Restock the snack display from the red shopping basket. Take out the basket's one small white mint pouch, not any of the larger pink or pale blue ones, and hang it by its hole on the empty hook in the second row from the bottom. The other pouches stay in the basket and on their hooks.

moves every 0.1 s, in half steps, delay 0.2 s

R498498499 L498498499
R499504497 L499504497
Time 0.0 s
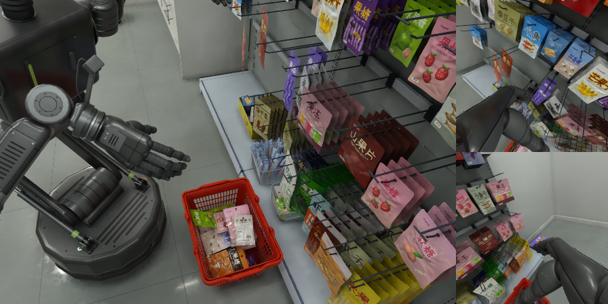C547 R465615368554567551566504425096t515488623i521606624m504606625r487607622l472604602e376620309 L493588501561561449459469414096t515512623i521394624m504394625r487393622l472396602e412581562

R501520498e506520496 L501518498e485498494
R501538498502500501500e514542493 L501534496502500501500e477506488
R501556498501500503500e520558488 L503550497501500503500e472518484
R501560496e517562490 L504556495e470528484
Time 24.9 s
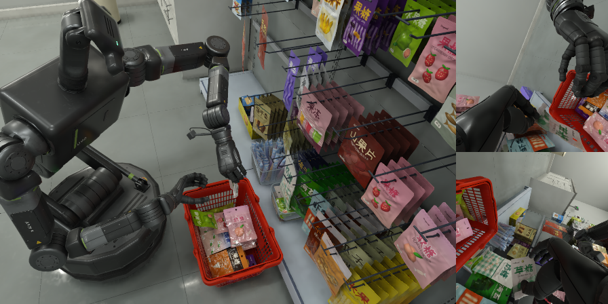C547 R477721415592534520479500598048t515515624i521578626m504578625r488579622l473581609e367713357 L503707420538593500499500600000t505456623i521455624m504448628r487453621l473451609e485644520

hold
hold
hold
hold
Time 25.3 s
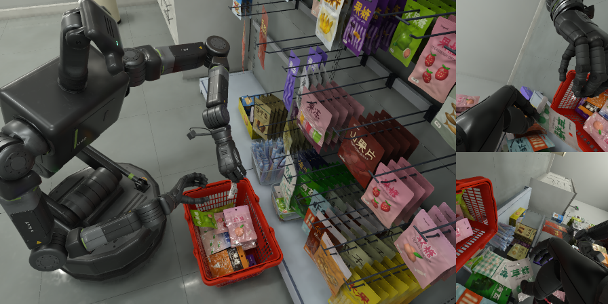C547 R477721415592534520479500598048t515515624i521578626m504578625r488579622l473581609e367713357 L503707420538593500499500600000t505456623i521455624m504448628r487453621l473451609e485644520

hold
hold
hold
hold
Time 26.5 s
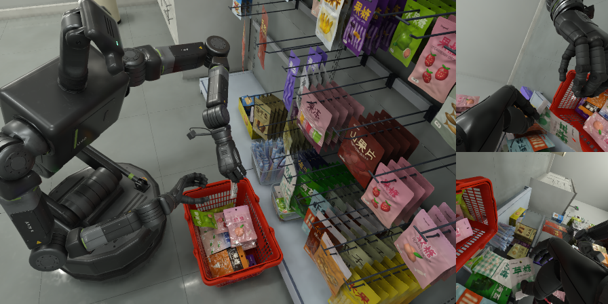C547 R477721415592534520479500598048t515515624i521578626m504578625r488579622l473581609e367713357 L503707420538593500500500600000t505456623i521456624m504448628r487453621l473451609e485644520

hold
hold
hold
hold
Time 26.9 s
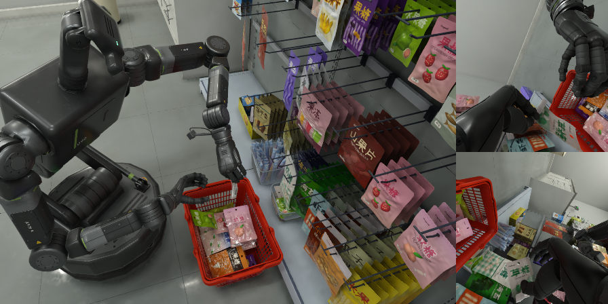C547 R477721415592534520479500598048t515515624i521578626m504578625r488579622l473581609e367713357 L503707420538593500499500600000t504456622i521456624m504448628r487453621l473451609e485644520

hold
hold
hold
hold
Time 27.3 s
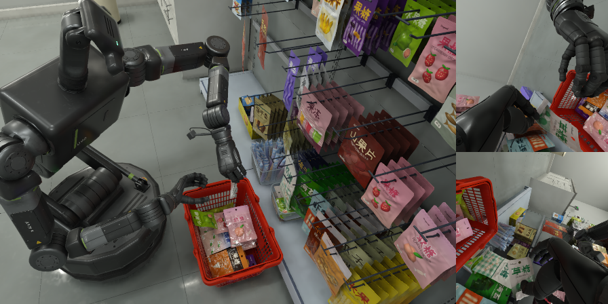C547 R477721415592534520479500598048t515515624i521578626m504578625r488579622l473581609e367713357 L503707420538593500499500600000t504456622i521456624m504448628r487453621l473451609e485644520

hold
hold
hold
hold
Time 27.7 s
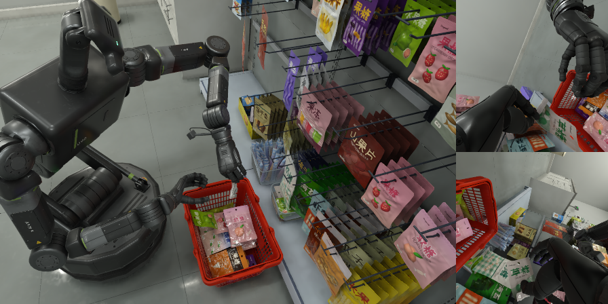C547 R477721415592534520479500598048t515515624i521578626m504578625r488579622l473581609e367713357 L503707420538593500499500600000t504456622i521456624m504448628r487453621l473451609e485644520

hold
hold
R497496501501502498500 L501498498500498500500
R497496503501504496500 L501496496500494500500
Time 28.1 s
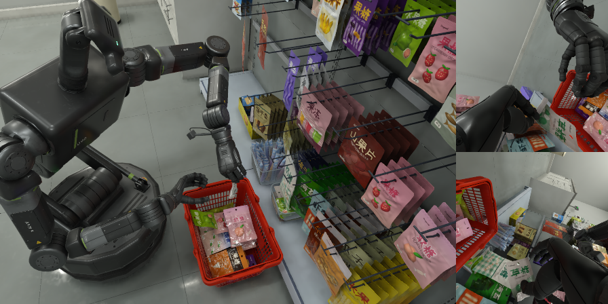C547 R477721415592534520479500598048t515515624i521578626m504578625r488579622l473581609e367713357 L503707420538593500499500600000t504456622i521456623m504448628r487453621l473451609e485644520

R497496509502508494500 L502496494500486500500
R496494511501512492500e485504514 L503496492500480500500e510504482
R495494515501516492500e480504514 L504496489500474500500
R494492517499520489500e475504525 L506494487501470498500
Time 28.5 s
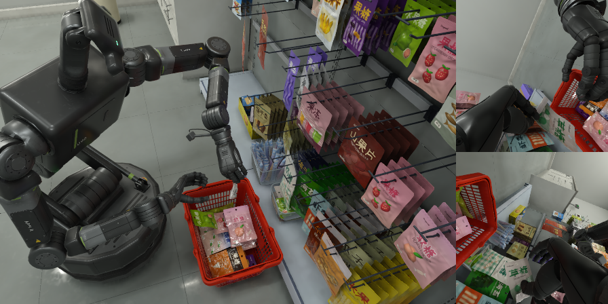C547 R477721416594531516484500599048t515515624i521578626m504578625r488579622l473581609e365713360 L503707419537593503491500600000t504456622i521456623m504448628r487453621l473451609e486645518

R493492521500520487500e467506548 L506494487501466498500
R493492521501520485500 L509494486501464498500
R494492517500520487500 L510496484500460500500
R494492517500520487500 L510496484500460500500
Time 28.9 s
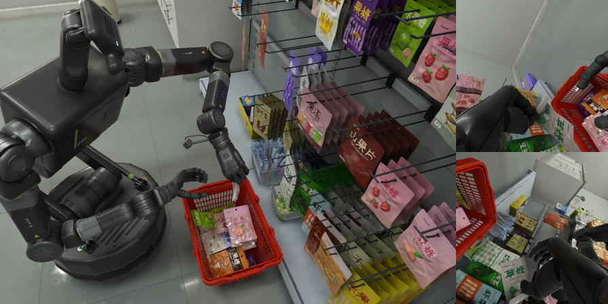C547 R476720419597525504495501600048t515515624i521578626m504578625r488579622l473581609e361714365 L505707417536593510473500596000t504456622i521456623m504448628r487453621l473451609e488647514

R494492517502518488500 L507496486500460500500
R495496515501516490500 L509494486501462498500
R497496509500512494500 L508496488501464498500
R498496506499508496500 L508496488501468498500
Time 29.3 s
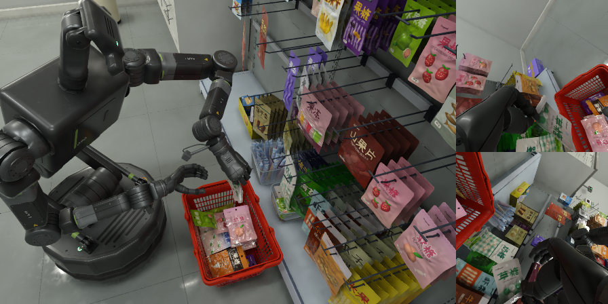C547 R475718422598517492508500600048t515515624i521578626m504578625r488579622l473581609e354714377 L507707415531593519447500585000t504455622i521457623m504447628r487453621l473451609e491651505

L506496489500472500500
R497498501 L505496491500476500500e510502465
L503496492500482500500
L502496494501490498500
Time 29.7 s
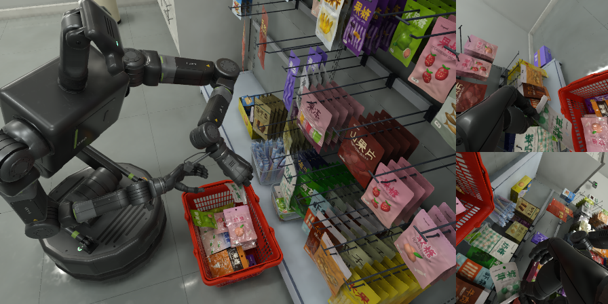C547 R475718423598514487513500599048t515515624i521578626m504578625r488579622l473581609e351713382 L508706413527593526430500572000t504455622i521457623m504447629r487453621l473451609e494654496

hold
L498496499500498500500
hold
hold
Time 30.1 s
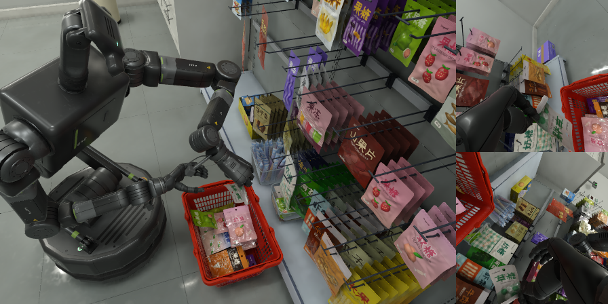C547 R475718423598514487513500599048t515515624i521578626m504578625r488579622l473581609e351714382 L509706412525593528426500567000t504454622i521457623m504447629r487453621l473451609e495654493

hold
hold
hold
hold
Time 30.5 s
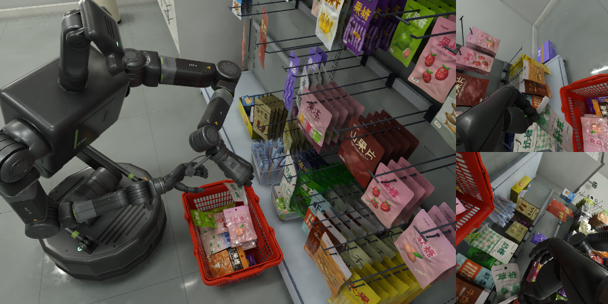C547 R475718423598514487513500599048t515515624i521578626m504578625r488579622l473581609e351714382 L509706412525593528425500567000t504454622i521457623m504447629r487453621l473451609e495654493

hold
hold
hold
hold
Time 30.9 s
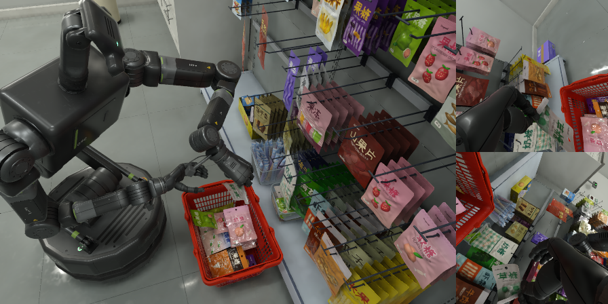C547 R475718423598514487513500599048t515515624i521578626m504578625r488579622l473581609e351714382 L509706412525593528426500567000t504453621i521457623m504446629r487453621l473451609e495654493

hold
hold
hold
hold
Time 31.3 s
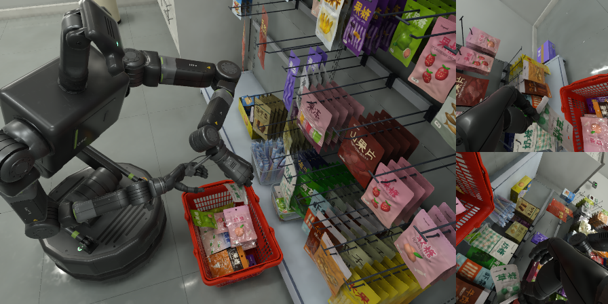C547 R475718423598514487513500599048t515515624i521578626m504578625r488579622l473581609e351714382 L509706412525593528426500567000t504453621i521457623m504446629r487453621l473451609e495654493

hold
hold
hold
hold
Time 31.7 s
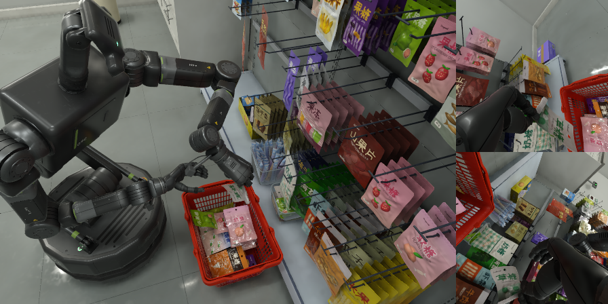C547 R475718423598514487513500599048t515515624i521578626m504578625r488579622l473581609e351714382 L509706412525593528426500567000t504453621i521457623m504446629r487453621l473451609e495654493

hold
hold
hold
hold
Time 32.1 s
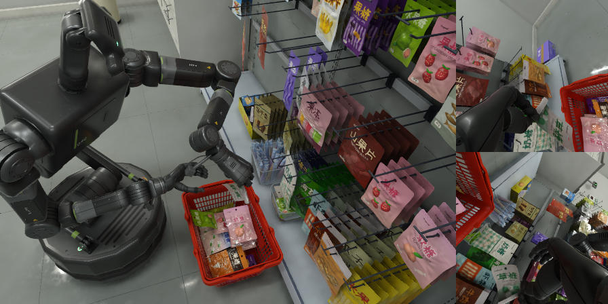C547 R475718423598514487513500599048t515515624i521578626m504578625r488579622l473581609e351714382 L509706412525593528426500567000t504453621i521457623m504446629r487453621l473451609e495654493

hold
hold
hold
hold
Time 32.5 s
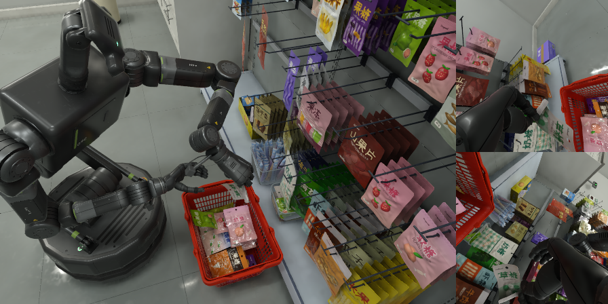C547 R475718423598514487513500599048t515515624i521578626m504578625r488579622l473581609e351714382 L509706412525593528426500567000t504453621i521457623m504446629r487453621l473451609e495654493

hold
hold
hold
hold
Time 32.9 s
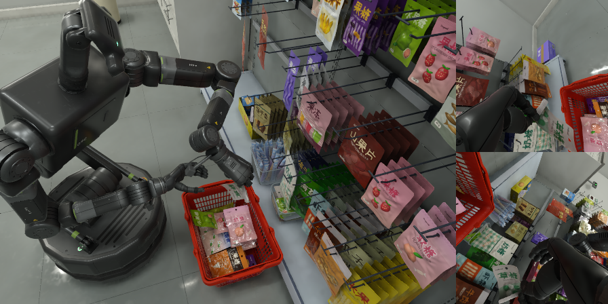C547 R475718423598514487513500599048t515515624i521578626m504578625r488579622l473581609e351714382 L509706412525593528426500567000t504453621i521457623m504446629r487453621l473451609e495654493

hold
hold
hold
hold
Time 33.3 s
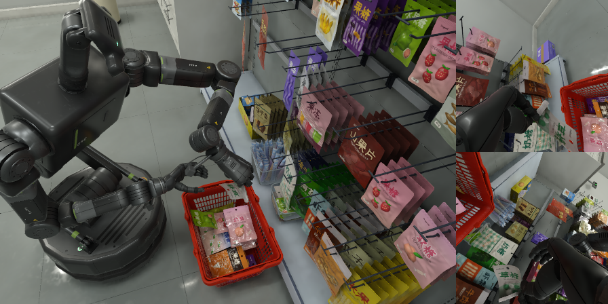C547 R475718423598514487513500599048t515515624i521578626m504578625r488579622l473581609e351714382 L509706412525593528426500567000t504453621i521457623m504446629r487453621l473451609e495654493

hold
hold
hold
hold
